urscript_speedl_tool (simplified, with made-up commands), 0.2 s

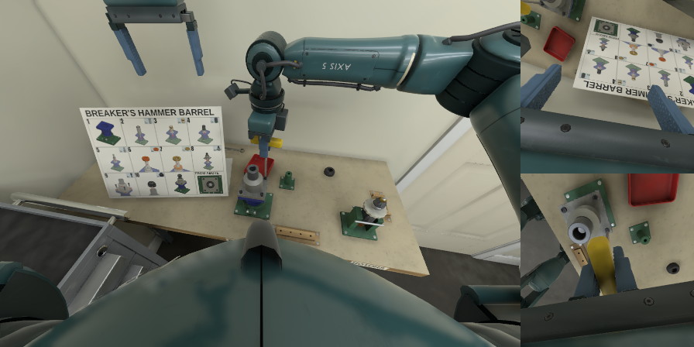R 13 311 342, 0 100 1, 28 -1 96, 17. L -182 137 393, 0 100 0, -100 0 0, 110. Base. Head 0 50. Camera 544, 0 77 64, 100 0 0

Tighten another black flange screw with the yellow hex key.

right: speedl(in_tool([0.000, -0.004, 0.000, 0.04, -0.03, -2.04]), a=5)
right: rq_move(254)
left: speedl(in_tool([0.000, 0.000, 0.000, 0.00, 0.00, 0.00]), a=5)
left: rq_move(0)
set_base([0.000, 0.000, 0.00])
set_head([0.00, 0.00])
